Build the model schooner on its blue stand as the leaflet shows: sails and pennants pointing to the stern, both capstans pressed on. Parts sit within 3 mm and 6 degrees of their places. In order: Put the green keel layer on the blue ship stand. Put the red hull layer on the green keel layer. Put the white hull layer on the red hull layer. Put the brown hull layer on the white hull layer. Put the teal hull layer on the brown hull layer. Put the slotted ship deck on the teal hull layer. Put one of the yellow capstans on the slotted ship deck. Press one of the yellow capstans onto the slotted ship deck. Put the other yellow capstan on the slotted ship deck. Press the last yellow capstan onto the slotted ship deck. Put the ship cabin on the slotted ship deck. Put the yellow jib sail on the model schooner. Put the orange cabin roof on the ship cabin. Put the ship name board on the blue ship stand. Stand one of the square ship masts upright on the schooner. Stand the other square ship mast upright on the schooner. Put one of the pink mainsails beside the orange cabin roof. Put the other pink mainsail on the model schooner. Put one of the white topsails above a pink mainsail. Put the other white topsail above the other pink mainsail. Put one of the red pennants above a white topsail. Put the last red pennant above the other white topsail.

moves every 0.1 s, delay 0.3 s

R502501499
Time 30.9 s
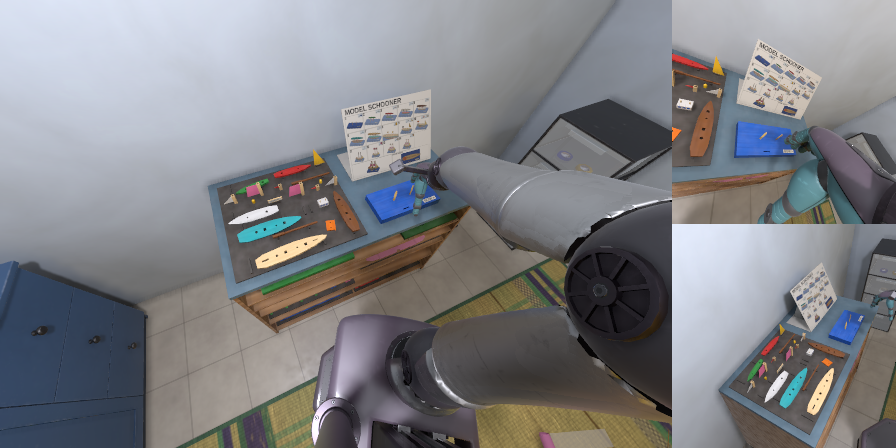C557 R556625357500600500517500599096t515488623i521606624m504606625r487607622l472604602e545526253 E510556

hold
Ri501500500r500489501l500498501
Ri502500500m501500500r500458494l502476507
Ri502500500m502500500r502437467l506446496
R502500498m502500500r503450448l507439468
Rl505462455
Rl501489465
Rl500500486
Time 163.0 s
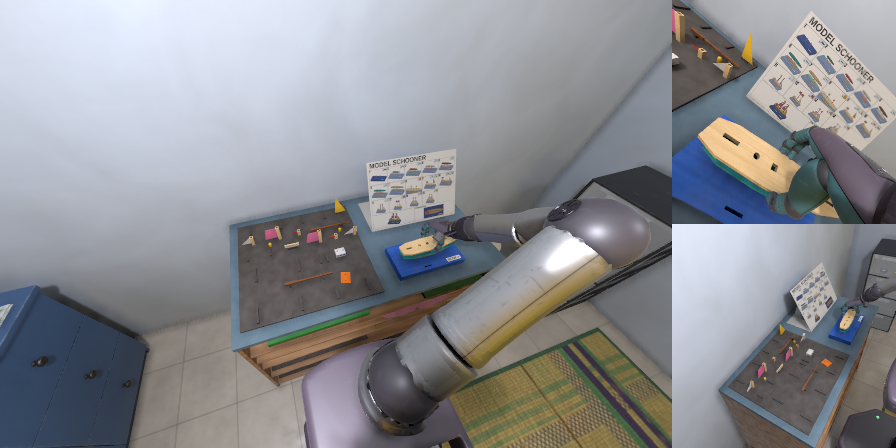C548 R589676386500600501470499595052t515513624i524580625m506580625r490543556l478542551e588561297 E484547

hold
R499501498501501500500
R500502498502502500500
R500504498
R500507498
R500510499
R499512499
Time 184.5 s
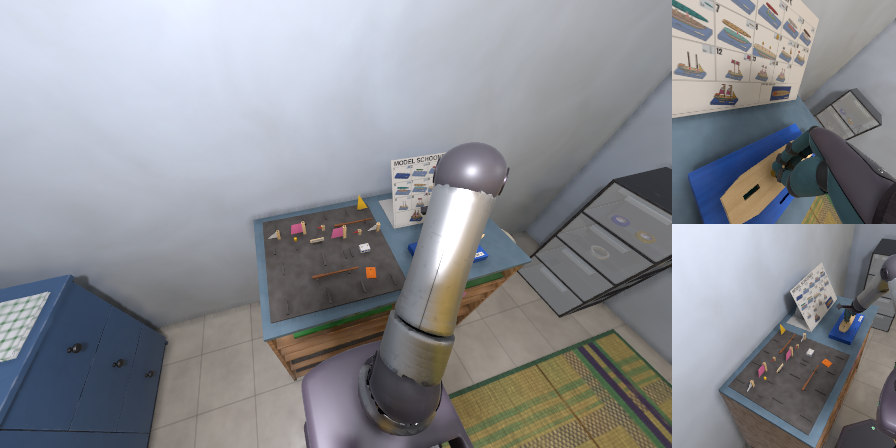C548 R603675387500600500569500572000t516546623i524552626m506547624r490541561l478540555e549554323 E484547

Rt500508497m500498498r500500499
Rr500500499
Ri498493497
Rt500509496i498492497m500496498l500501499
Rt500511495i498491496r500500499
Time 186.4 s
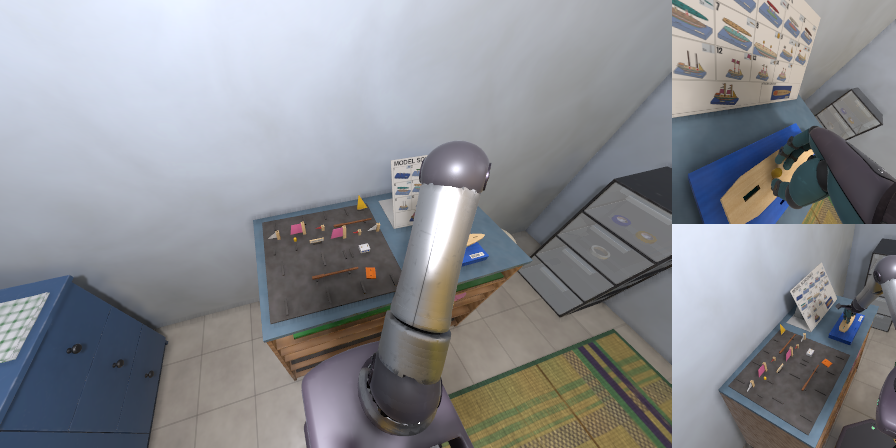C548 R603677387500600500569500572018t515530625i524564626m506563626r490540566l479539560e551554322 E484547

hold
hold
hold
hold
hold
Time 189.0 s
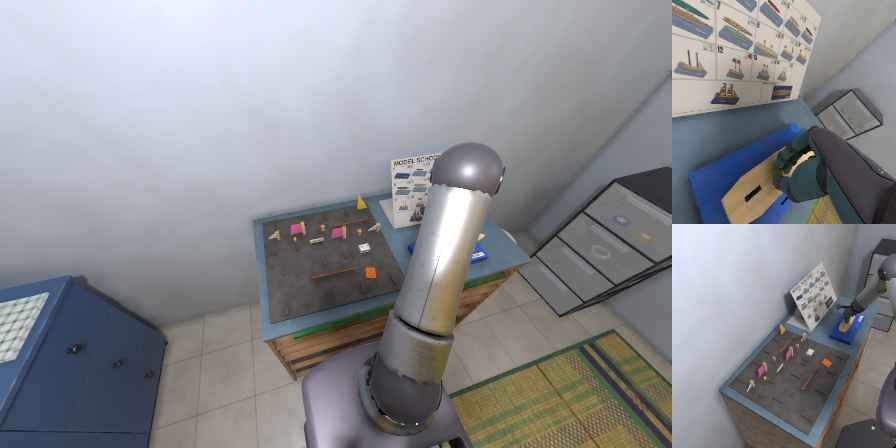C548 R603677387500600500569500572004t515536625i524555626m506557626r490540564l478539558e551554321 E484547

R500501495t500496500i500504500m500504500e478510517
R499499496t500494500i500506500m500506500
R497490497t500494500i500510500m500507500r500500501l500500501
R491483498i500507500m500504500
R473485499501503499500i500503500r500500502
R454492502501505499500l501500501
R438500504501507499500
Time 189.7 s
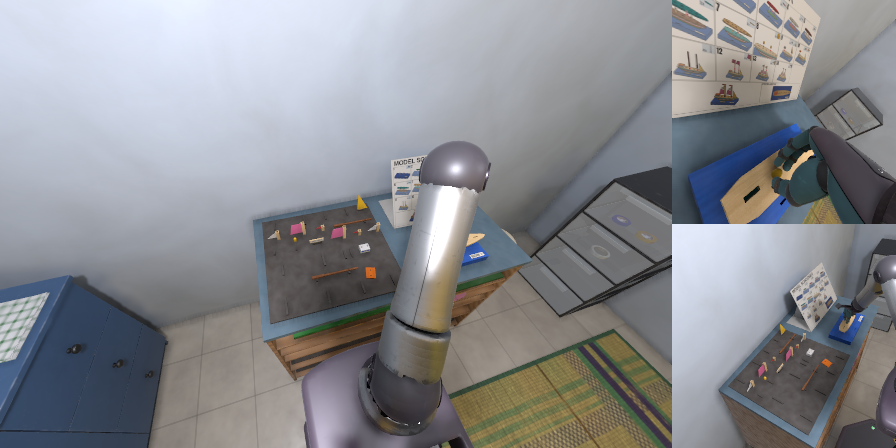C548 R602674387500600500569500572018t515530625i524563625m506564626r490540564l478539558e542554324 E484547

R430504506501507499500
R427505506501507499500
R426505507501507499500
R426505507501508498500e380570492
R426505507501508498500e387577482
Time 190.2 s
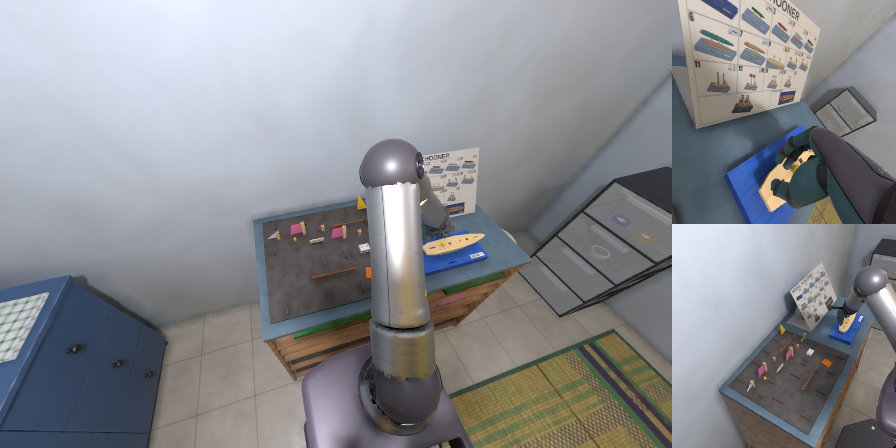C548 R583672389501600501574499567020t515529625i524564625m506564626r490540566l479539559e512558327 E484547

R425505508501508498500e399580473
R425504508501507499500e416577467
R425505508501507499500
R426505508501508499500
R426506508501508499500
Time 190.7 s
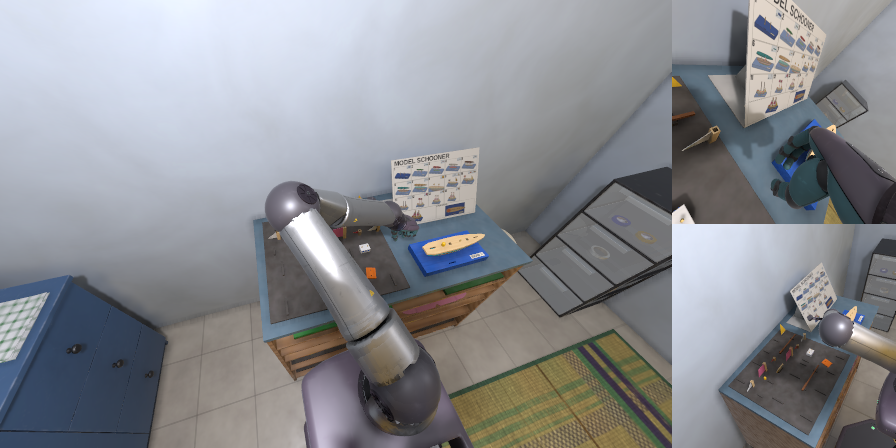C548 R557674392503600501580497560020t515529625i524564625m506564626r490540566l479539559e478576322 E484547

R427506507501508499500
R427506507501508500500e476549474
R427506507501508500500e483545480
R427506508501508500500
R427506507501508499500
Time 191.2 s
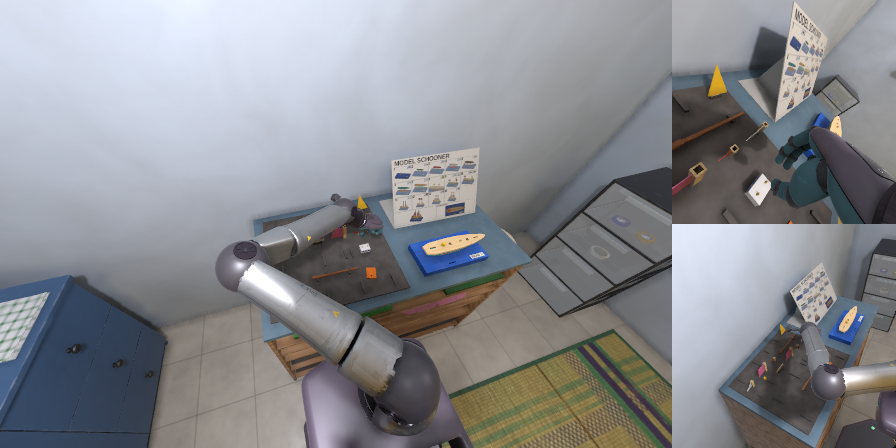C548 R525676396505600502586495550020t515529625i524564625m506564626r490540566l479539559e453602303 E484547

R427506507501508499500
R428505507501508499500
R428505507501507500500
R428505508500507500500e508522517
R428505508500507500500
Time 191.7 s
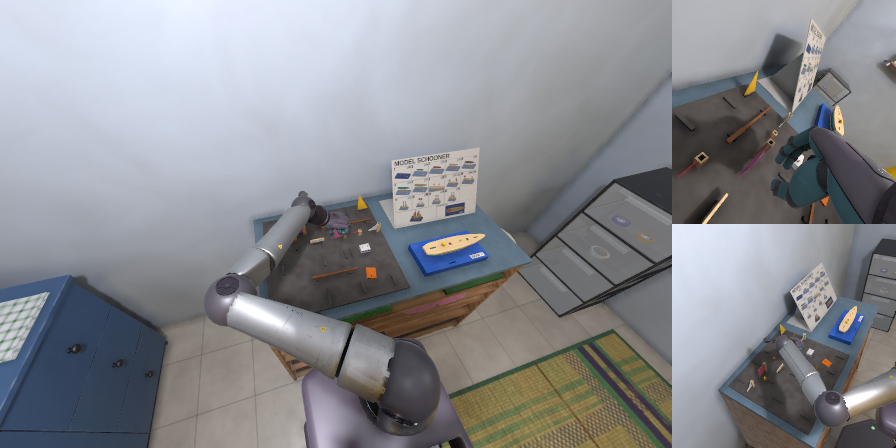C548 R499677399506600503591493542020t515529625i524564625m506564626r490540566l479539559e449612296 E484547

R430507507500508499500
R439511505501507499500
R453517503501505500500
R471520501
R485519500500501501500
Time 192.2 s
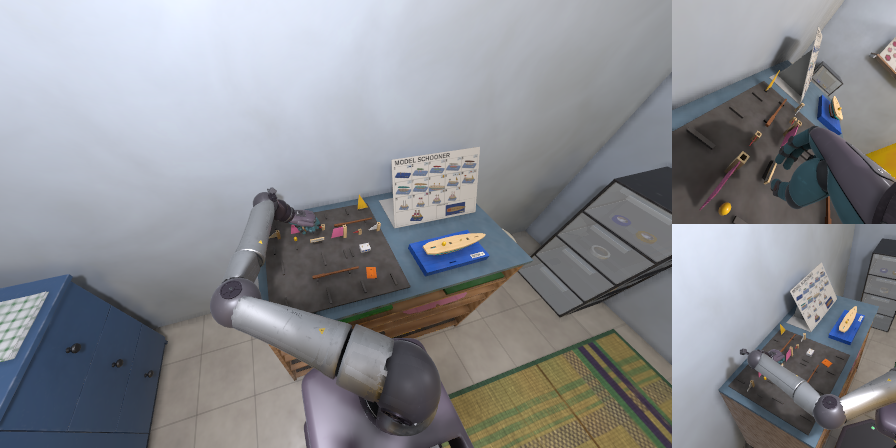C548 R467679403508600502595491531020t515529625i524564625m506564626r490540566l479539559e451619301 E484547

R495515499
R500510498
R502507498
hold
hold
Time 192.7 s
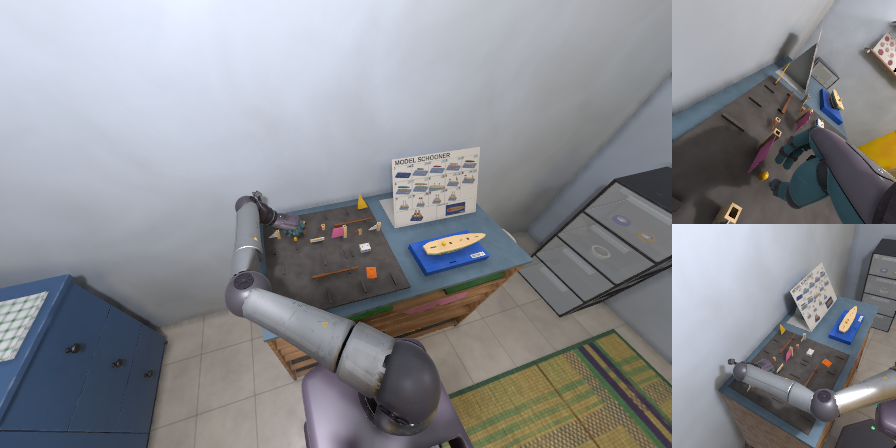C548 R457685404509600503596491528020t515529625i524564625m506564626r490540566l479539559e454623305 E484547

hold
hold
R502507502
R503513505499501501500
R503518505
R503519503
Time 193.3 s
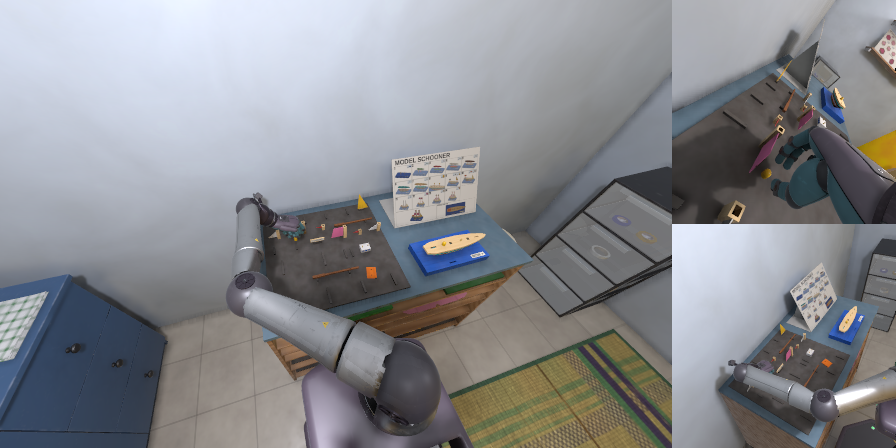C548 R457687404508600503596491528020t515529625i524564625m506564626r490540566l479539559e454623305 E484547

R503516500
R502512499
R502508498
hold
R503502498
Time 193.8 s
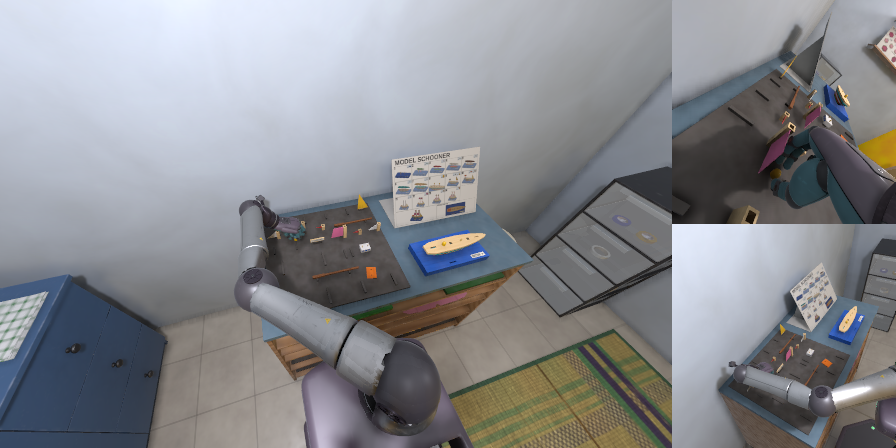C548 R457693406508600502596492527020t515529625i524564625m506564626r490540566l479539559e456626309 E484547

hold
hold
R503501498t500505500i500495500m500494500
R503500498
Rt500506500i500494500m500494500
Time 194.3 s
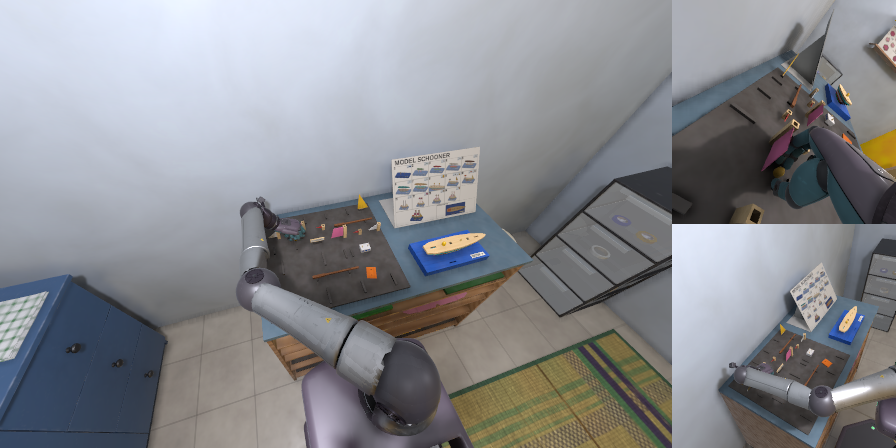C548 R457694406507600502596492527019t515530624i524564625m506564626r490540566l479539559e457626310 E484547

Rt500506500i500494500m500494500
Rt500506500i500494500m500494500
Rt500502499i500494499m500496499
Rt501507498i499498499m500498498
Rt501512496i499497498m500497497r500500498l500500498
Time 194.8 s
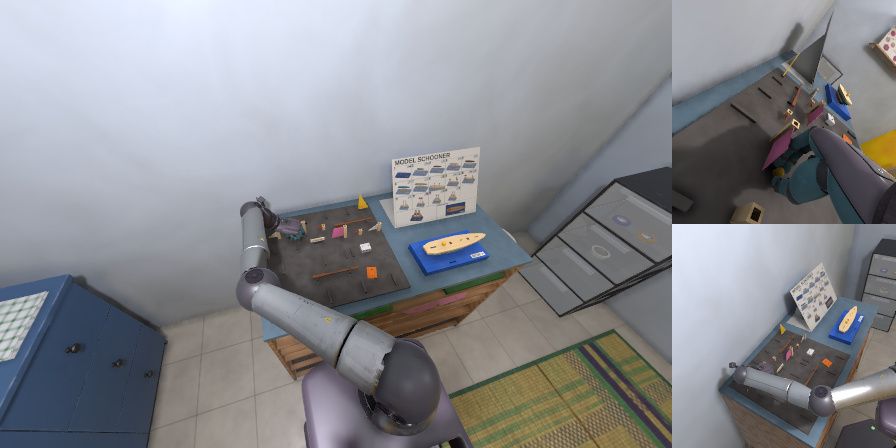C548 R457694406507600502596493527008t515533625i524557626m506556626r490540566l479539559e457626310 E484547

Rt502516495i498496498m500496498r500500497
Rt501514496i498494498m500495498r500500497l501500497
R502497498t501512496i498493497r500500497
R502493498r500500497l501500498
R502488498t501511496r500500497l500500498
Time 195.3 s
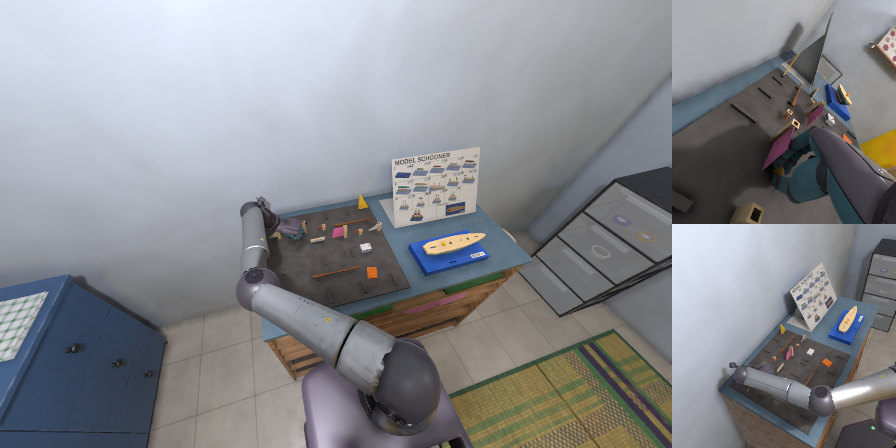C548 R457694406508600502596492527005t515536624i524557626m506556625r490540564l479539558e457626310 E484547

R503483498
R508480497500499500500r500500497l500500498
R516478497500498500500e501496502
R532476496501497500500r500501498l500501498e496494493
R548474495501495500500e493492490
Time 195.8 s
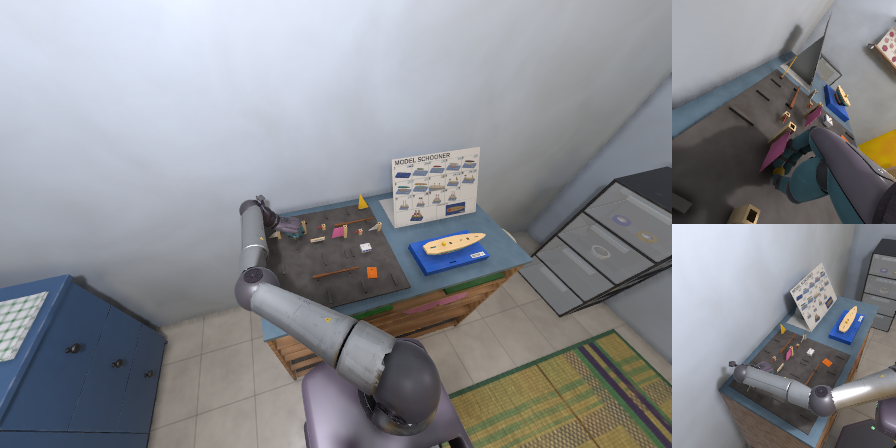C548 R457691406508600502596492527005t515536624i524557625m507555625r490540560l479539554e456624309 E484547

R561473493500495500500e493489487
R567473493500494500500r499501499l500501499
R569474492500494500500
R570476492500494500500
R571477492500494500500r500501499l500501499e503484506
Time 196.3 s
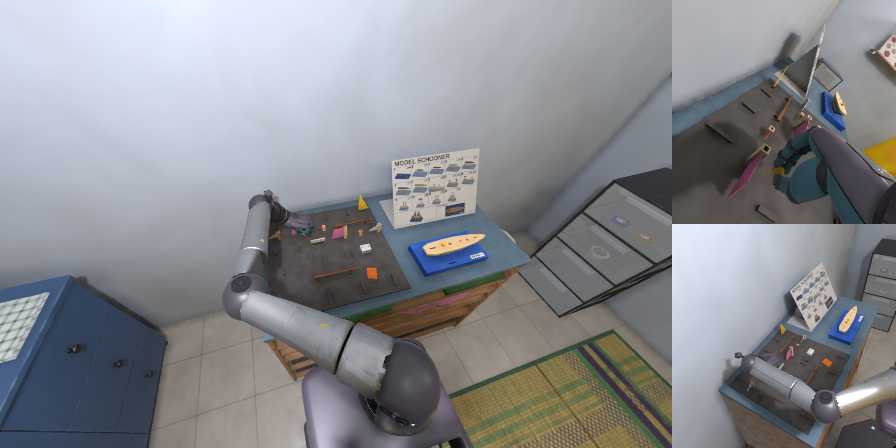C548 R472682405507600502595493532005t515536624i524557625m507555625r491541558l479540552e451619301 E484547

R571479492500494499500
R571480492501493499500
R572482492501493499500
R572483492501493500500
R573485492500494500500e517476526
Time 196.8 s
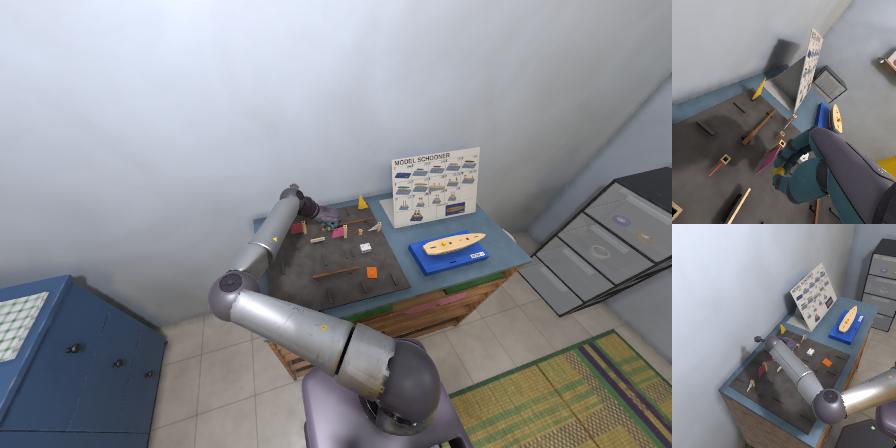C548 R499673403507600502592493540005t515536624i524557625m507555625r490542556l478542551e451610300 E484547

R573486492500494500500e521476530
R574488492500494499500
R573489492500493499500
R574491492500493499500
R574493492500493500500
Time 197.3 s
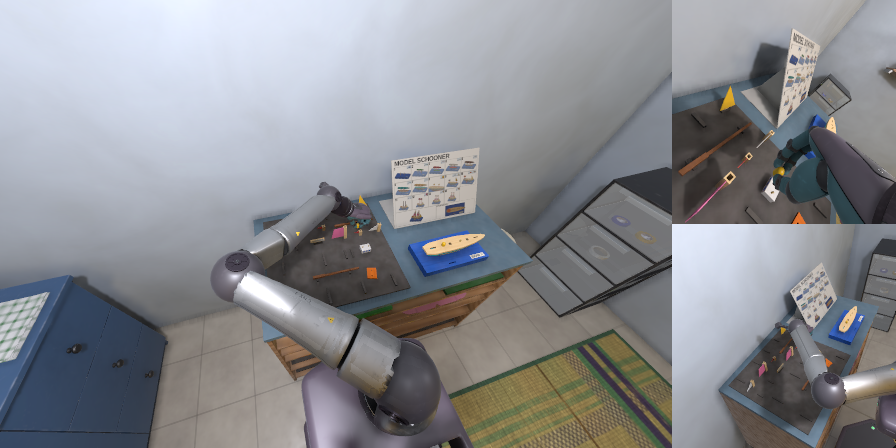C548 R527666400506600503587493548005t515536624i524557625m507555625r490542556l478542551e456598307 E484547

R574494492501494500500e549465538
R574495492501494500500e556465537
R574497492501494500500e563466535
R574499492500493500500e571465532
R575501492500493500500e578467528
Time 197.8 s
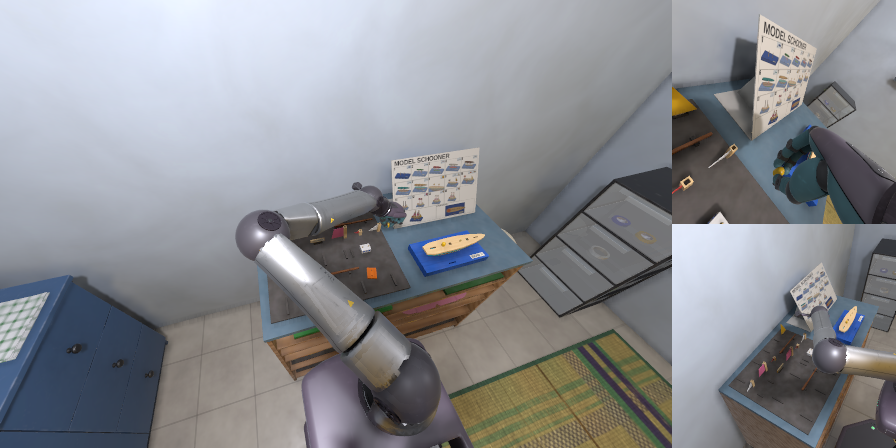C548 R555663398506600504583493556005t515536624i524557625m507555625r490542556l478542551e474580320 E484547

R575502492500493500500e584471524
R575504491500493500500e588476518
R575506490501493500500e590482513
R575508490501494499500e590489508
R575510489501494499500e587497504
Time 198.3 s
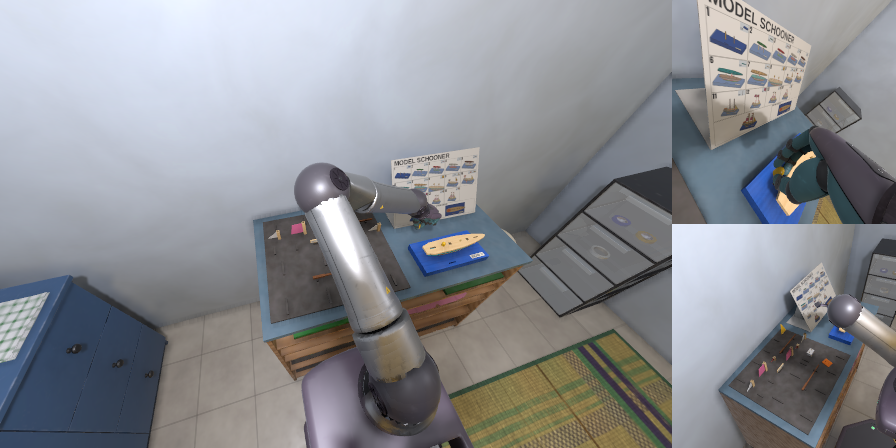C548 R583663396505600504577493563005t515536624i524557625m507555625r490542556l478542551e506562328 E484547

R572513489500494500500e582505502
R562519489500494500500e572513502
R549525491e562517502
R531527492e548517501
R515524494501499500500e535514501
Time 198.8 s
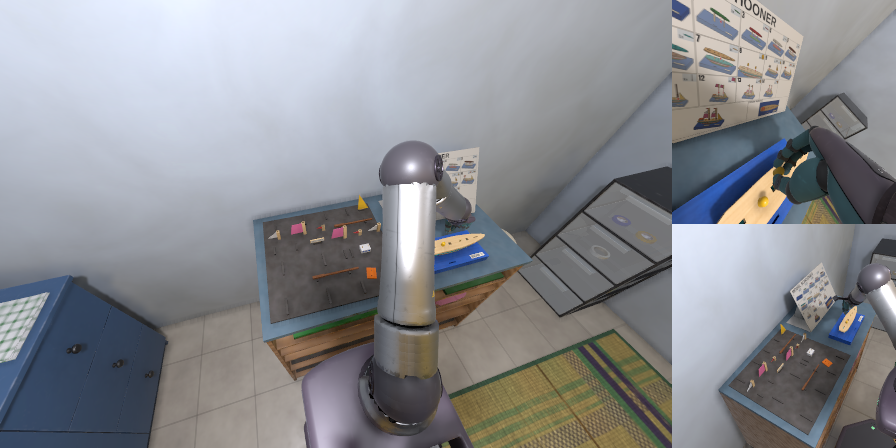C548 R611666393505600504571493570005t515536624i524557625m507555625r490542556l478542551e542558327 E484547

R505517495e519511503
Re506509506
hold
hold
R499503495500500500500
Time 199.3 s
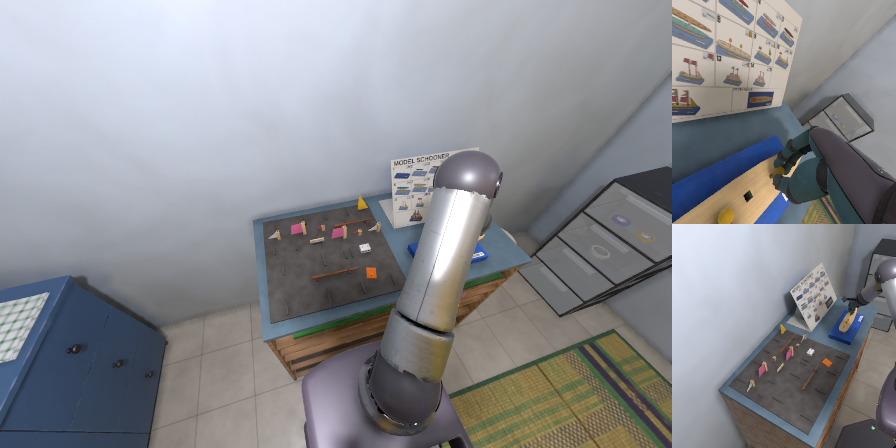C548 R622675392505600505569493572005t515536624i524557625m507555625r490542556l478542551e557560325 E484547

Re494507509
hold
hold
hold
hold
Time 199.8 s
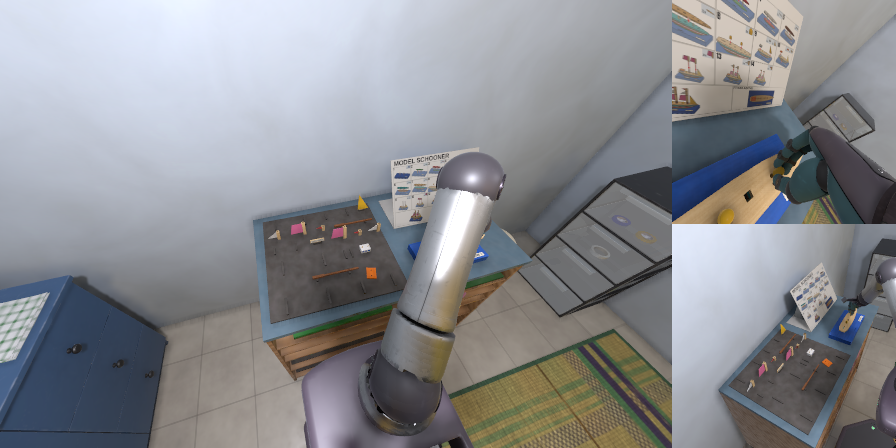C548 R622675392505600504569494572005t515536624i524557625m507555625r490542556l478542551e558560325 E484547

hold
Rt501511497i499493498m499494497r500501499
hold
hold
hold
R497511491e519505494
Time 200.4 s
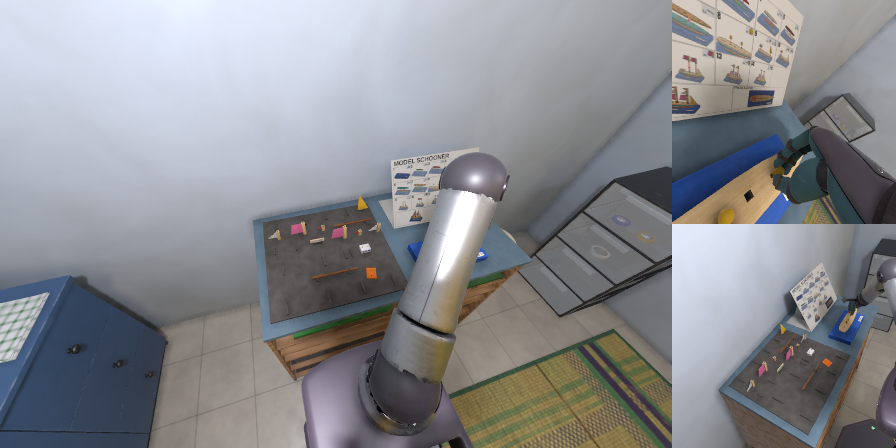C548 R622675392505600504569494572005t515536624i524557625m506555625r490542556l478542551e558560325 E484547

R497508493502500498500
R499502496505500496500
R500497498506499495500
R499498500505499496500i498492497m500497499
R498501500
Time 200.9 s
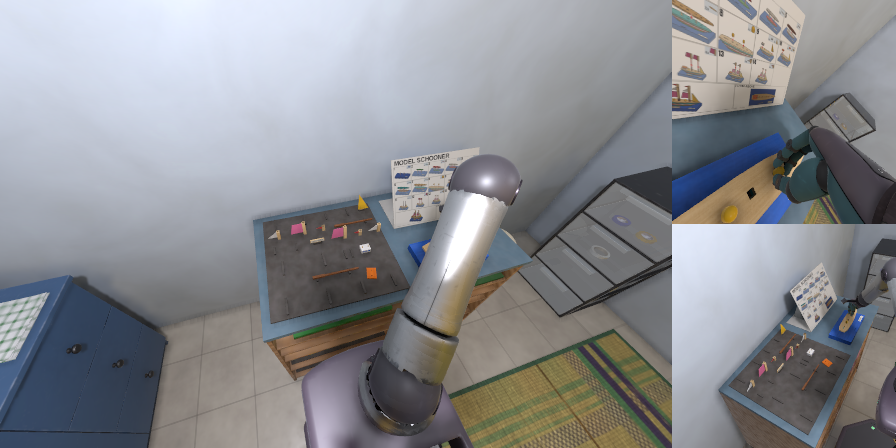C548 R622676391506600505569493572003t515537624i525557626m506554624r490543555l478542551e569559317 E484547

R498505499
R499506498
R500505497501500500500
R499504498
hold
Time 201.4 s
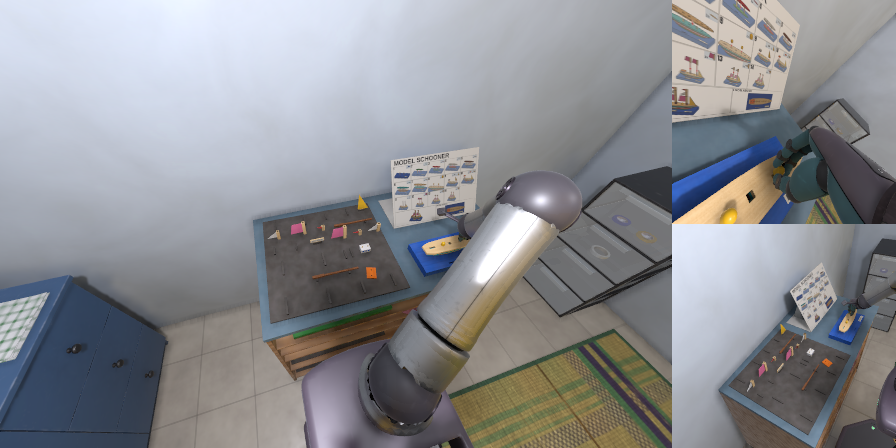C548 R622676392510599510568486572003t515537624i525556626m506554625r490543555l478542551e577560311 E484547

hold
hold
R500502498t502507498i498495498m500498499
R500501498t500502500i499498500m500499500
R500500498t500499500i500501500m500501500
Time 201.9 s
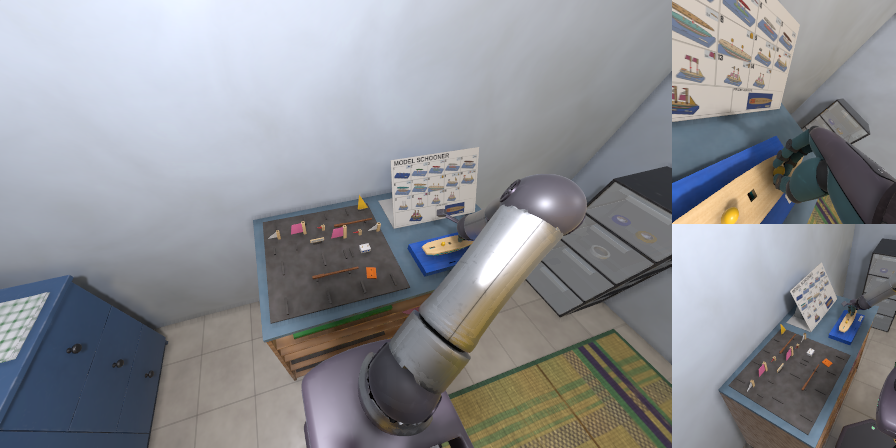C548 R622677392510599510568486572003t514537624i525556625m506553625r490543555l478542551e578561311 E484547

R499499497t500497500i500503500m500504500
R499499496498500502500t500495499i500506499m500507500r500500501
R499499495496500503500t501494499i500507499m500510500r500499502l500499501
R500503496495500505500t501497500i499504500m500507501r500498506l501498505
R500500497495500506500r500499504l500498504e429511559
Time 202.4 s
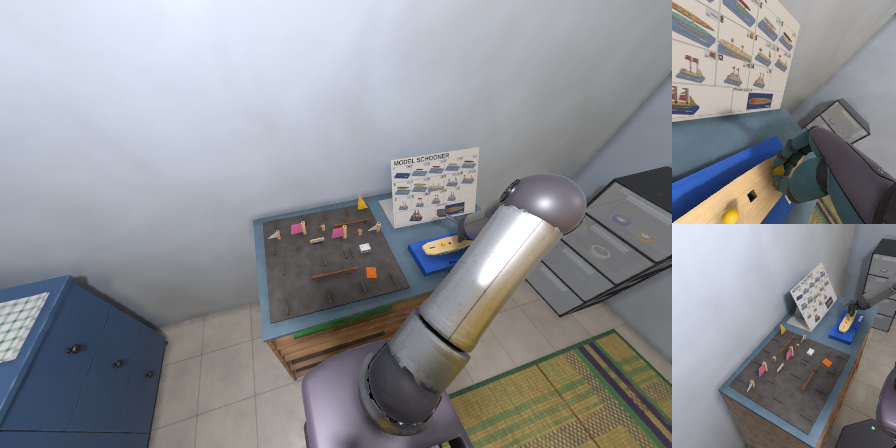C548 R621676392509599510568486572009t514534625i525559626m506556625r490543555l478542551e577560311 E484547

R501490501496500505500m501500500r500499506l501498506
R500484502496500504500r500499505
R500484501496500503500l501500504
Rl500500502
Rr500500501
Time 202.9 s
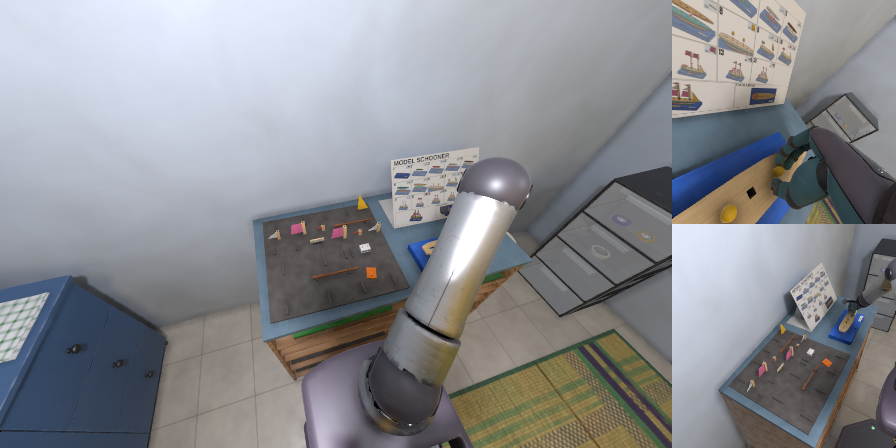C548 R622676392502600504569496572019t515530624i524564625m506564625r490541562l479539557e557561326 E484547

hold
hold
hold
hold
hold
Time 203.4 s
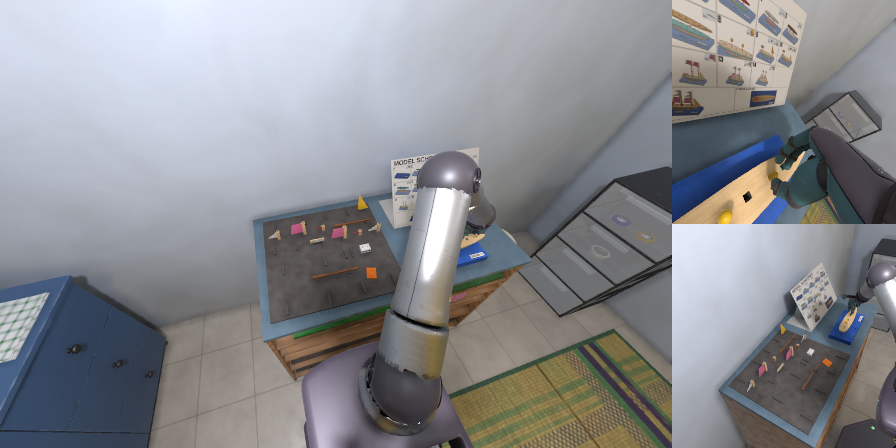C548 R622672393500600501569499573018t515530624i524564625m507563625r490540566l479539559e550563330 E484547

R500502496
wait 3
Rt500501500i500499500
Rt500505500i500495500m500496500
R500501497499501500500i500495500
R500502497t500505500i500495500m500496501
Rt500505500i500494500m500496500
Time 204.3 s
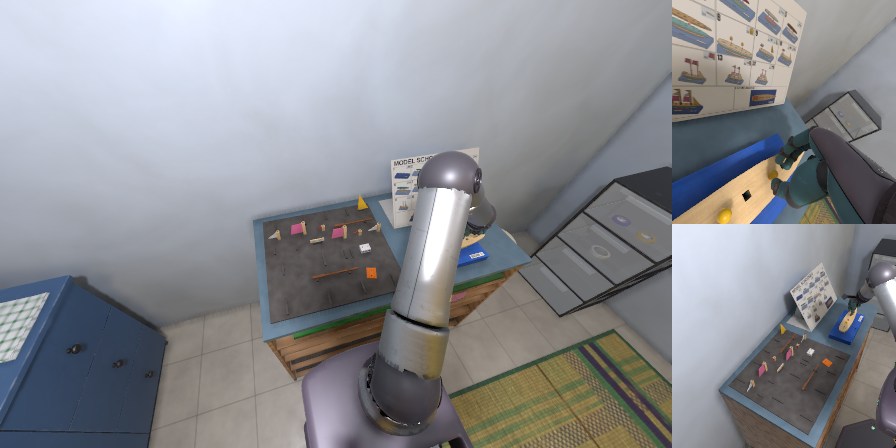C548 R622673392500600500569499573016t515531624i524562626m507562625r490540566l479539559e550563330 E484547

R499503497t500505500i500494500m500495500
R499503497t500505500i500494500m500494500
R499504497t500505500i500495500m500495500
R499505497t500501499i500498499m500499499
R500506497t500508497i499494498m499496498r500500499l500500499e495512511
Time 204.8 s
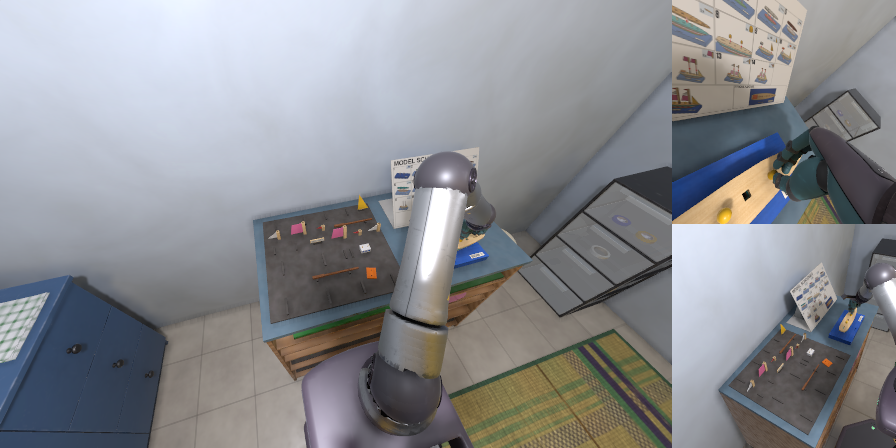C548 R622673392500600499569500572000t515539625i524553626m507555625r490540566l479539559e549564331 E484547

R500507497t501517493i497491496m499492496r500500497l501500498e495513511
R500509497t502519493i498493496l501501497e497513511
R500511498t503516494i498495497r500500497e498513510
R500513497t504525489i498491495m499491495r500500497l501500497e500514510
R499516497i497491495r500500497l500500498e501515510
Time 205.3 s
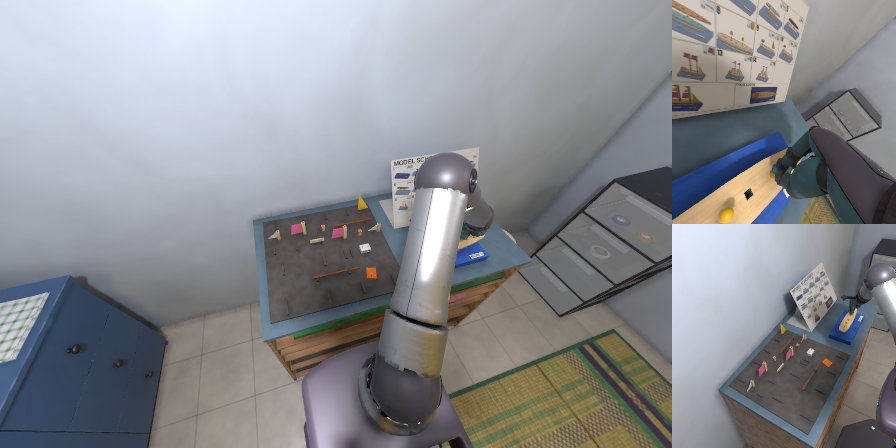C548 R622675392500600500569500572000t514542624i523547625m506550624r490540563l479539557e550564331 E484547

R500518497r500500497l500500498e502515510
R500520497m500491495r500500497l500500498e502516511
Rl500501498
Rr499501498l500501498
R501516497m499492496
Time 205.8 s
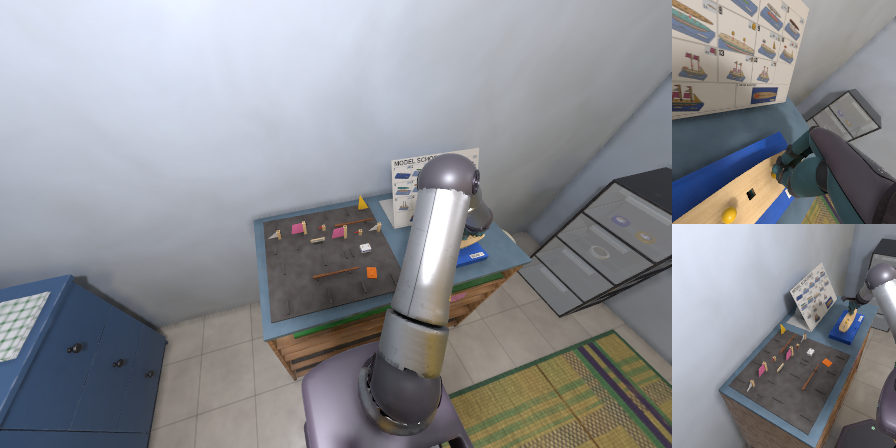C548 R622675393501600501569499572000t514544623i523549625m505549623r491540559l479540554e552565332 E484547

R500511497
R500506497i497486494r500501499l500501499
R501500497
R501497497r500502499
R501494498i496490495
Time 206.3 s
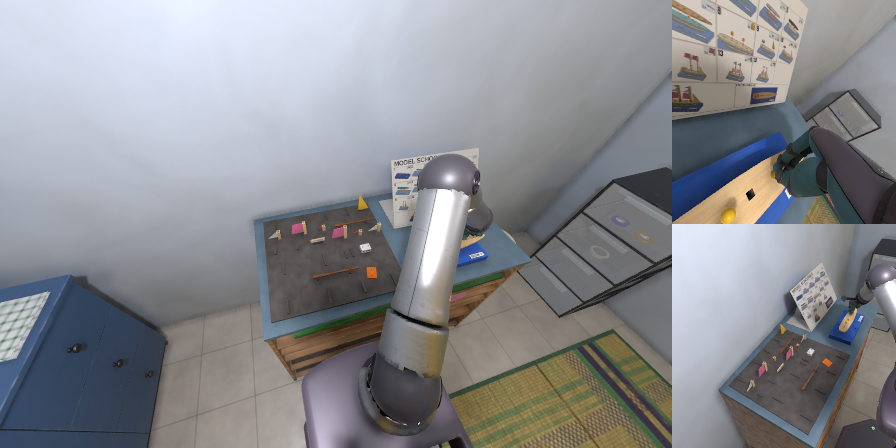C548 R622675393501600500569499572000t515544623i523551625m506548623r490541557l478541552e551565332 E484547

hold
hold
hold
R500500497
hold
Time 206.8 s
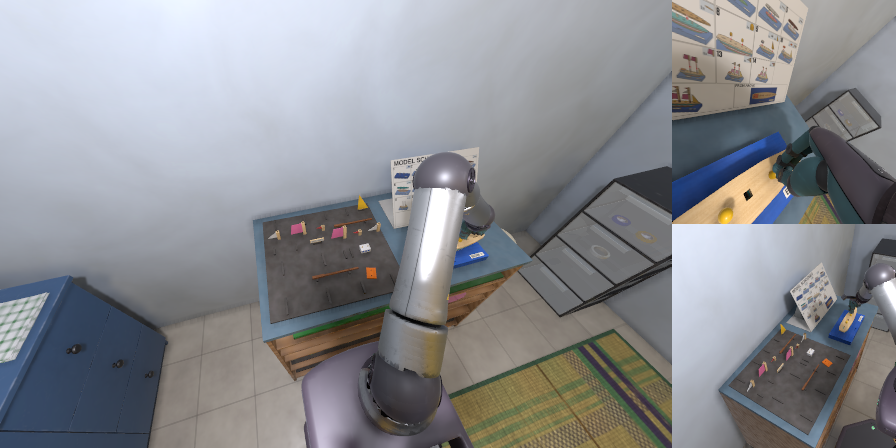C548 R622674392500600499569500572000t514545623i522550625m506550624r490543556l478542551e549564331 E484547

Ri498488495
hold
R499501497t503513494i498494497m500496497r500500502l500499501
Rt501496499i500507500m500507500r500499504l501497503
Rt501485501i500513501m500513502r500499506l501498507
Rt501484501i502512501m500513502r500499504
Ri500509501l500500504
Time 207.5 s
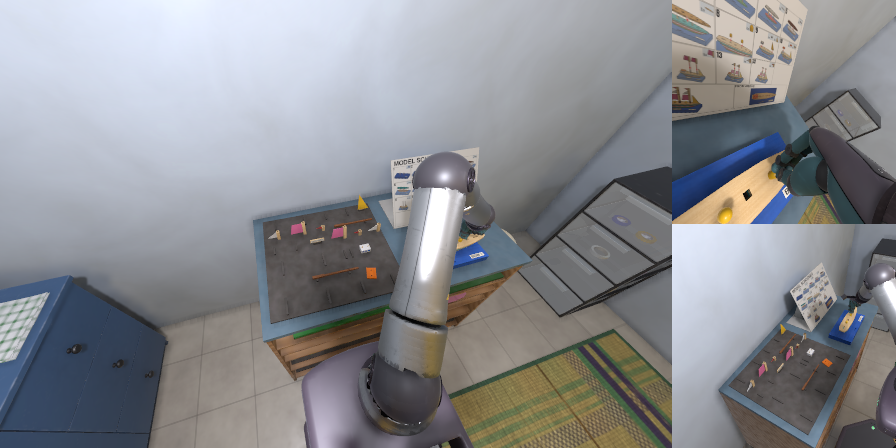C548 R622673392500600499569500572000t515546623i524550625m506551624r490542557l478541552e549564331 E484547

Rt499495501m500503500r500500502
Rr500500502l500500502
Rr500500502
R500502497t500501500i500499499m500499500r500500502
hold
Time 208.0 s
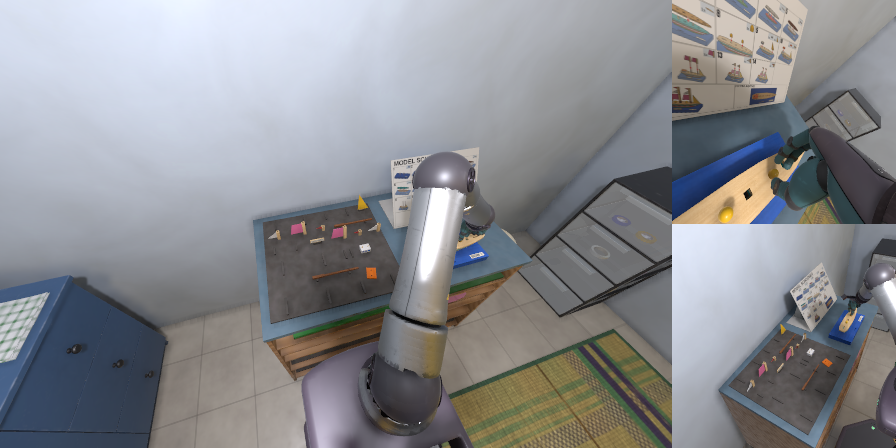C548 R622673392500600499569500572020t515529624i524564626m506564625r490541564l478539559e549564331 E484547

R500504497r500499501
R499507497r500499501
R499509497
R499511497
R500511497
R500510497
hold
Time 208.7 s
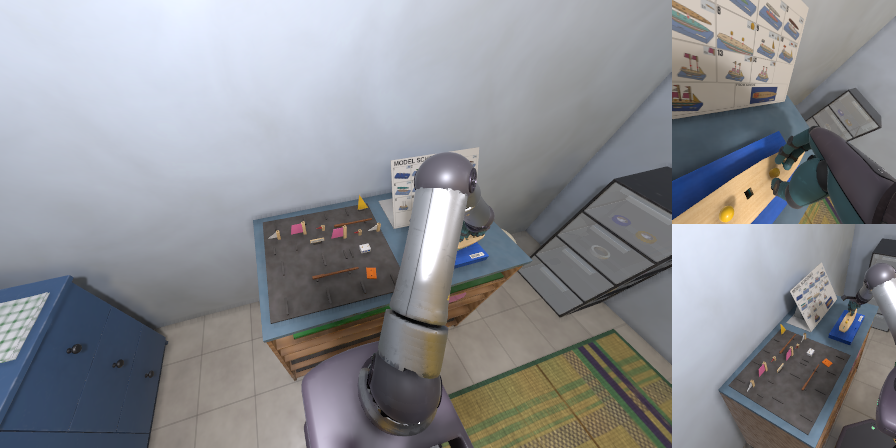C548 R621675392500600499569500572018t515530624i524563625m506563625r490540566l478539560e550564331 E484547

R500505498
hold
hold
hold
R499501497
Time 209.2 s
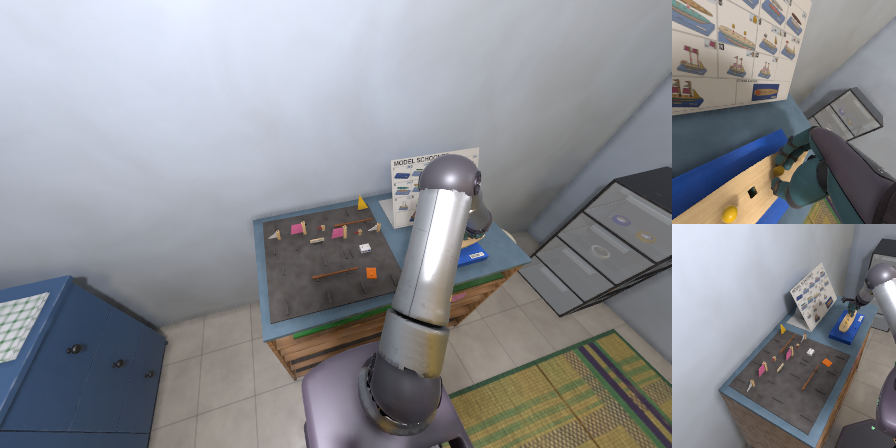C548 R622678392500600499569500572018t515530624i524563625m506563625r490540566l478539560e552565331 E484547

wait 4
R499501497
hold
hold
R499501498501499501500t500505500i500496500m500495500
R499500498
R500499498i500496500m500495500
R500498498t500504500i500495500
R500497498t500504500m500500499
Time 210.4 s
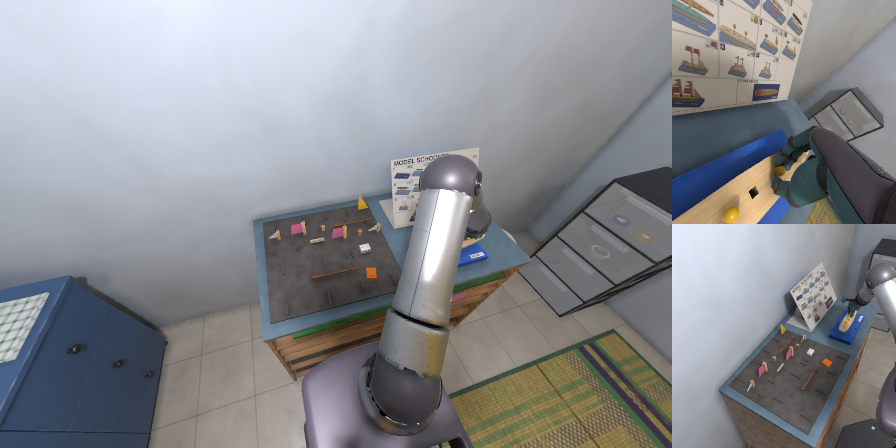C548 R621678392500600500569500572011t515534624i524560625m506560626r490540566l478539560e553565331 E484547

R499497498t500499500i499495500
Rt500503499i499499500m500497499
R499499497r500500499l500500498
Rr500500498
hold
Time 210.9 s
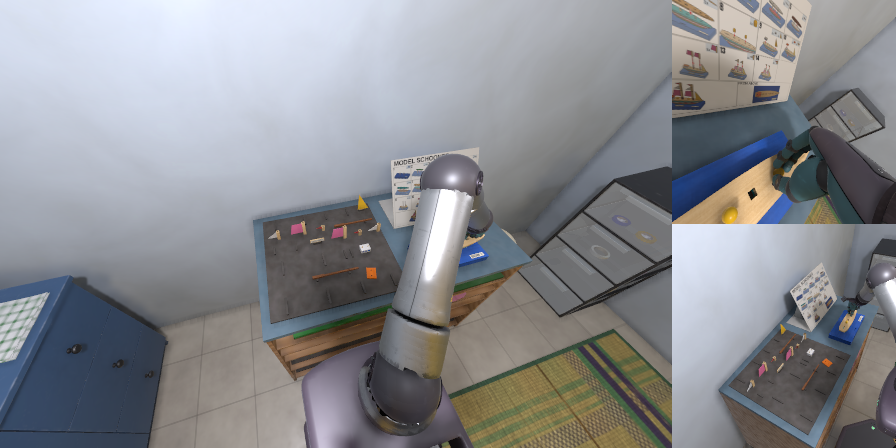C548 R621677392499600500569500573006t515535624i524555626m506559625r490540566l478539560e552564331 E484547

hold
R500501497t500501500
R500500497m500499500
R500499497t500499500i500501500m500501500
R499496497t500496500i500504500m500504500
R496488498500499500500t500494500i500506500m500506500
R490481498500497500500t500484500i500517500m500516500r500500501l500500501
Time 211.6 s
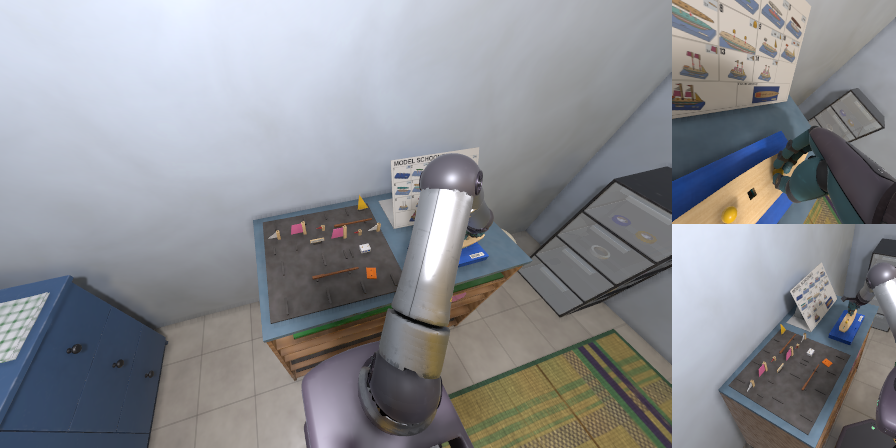C548 R621676392499600500569500573005t515537624i523556626m506558626r490540564l478539558e552564330 E484547

R472484498501491500500t500485500i500515500e484487494
R452492497501485500500r500500502e494480484
R435501496501480500500l501500501e507477476
R429506495500478500500
R431507496500478500500
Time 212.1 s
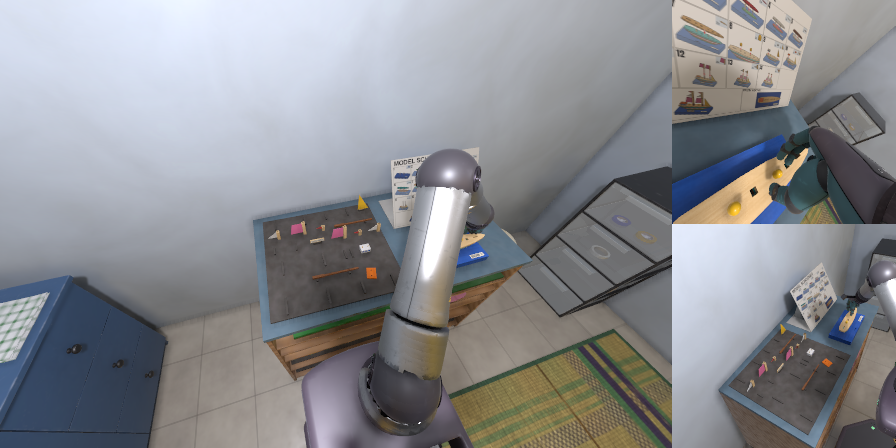C548 R614671392500600500563500578038t515520624i523574626m506574625r490540565l478539559e549559327 E484547

R437507496500480500500
R441506497501481500500
R437505497501480500500
R431504499502478500500
R425504500502476500500
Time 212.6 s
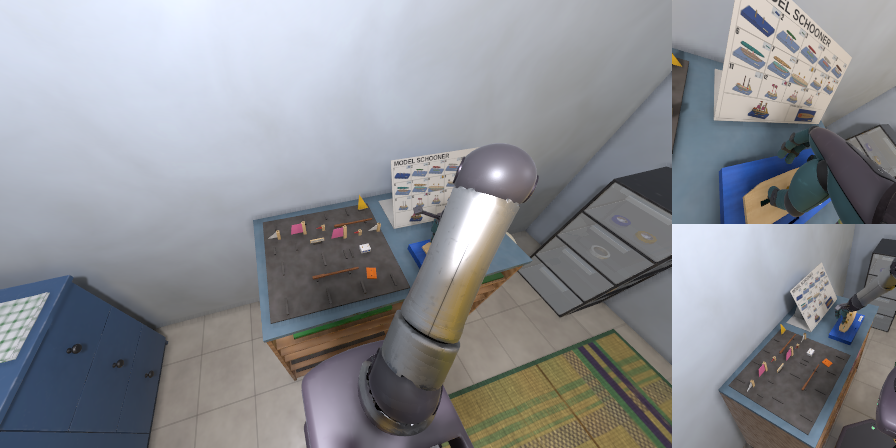C548 R589673392500600500539500592041t515519624i523574626m506575625r490540566l479539560e562551312 E484547

R422505500502475501500
R422505499502475501500
R423505498502475501500
R423506497501476500500e494513523
R426507498501476500500e490514527
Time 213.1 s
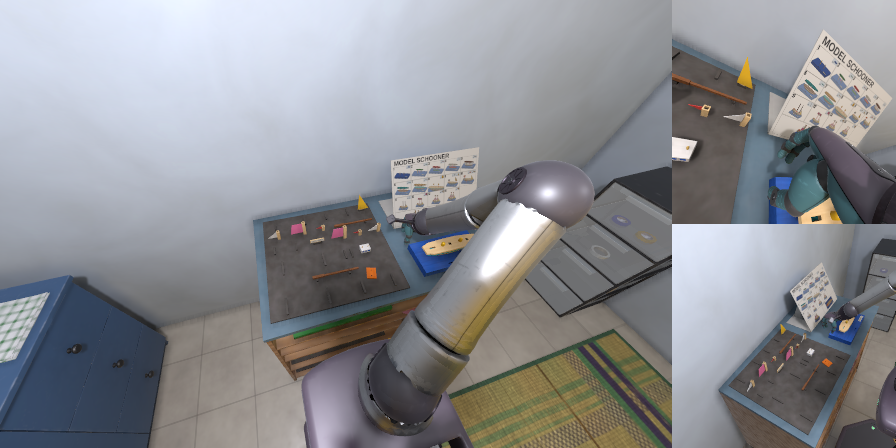C548 R561674393500600502509498600041t515519624i523574626m506575625r490540566l479539560e572553307 E484547

R435513498501479500500
R448518498501483501500
R468521498
R483519498
R494515498
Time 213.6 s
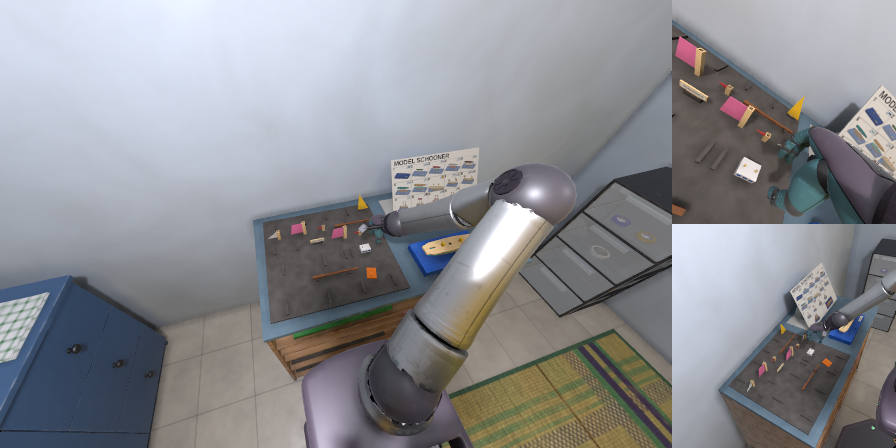C548 R536677393500600503481497598041t515519624i523574626m506575625r490540566l479539560e573557311 E484547

R499511498500499500500
R501507498
R501505498
R500503498
hold
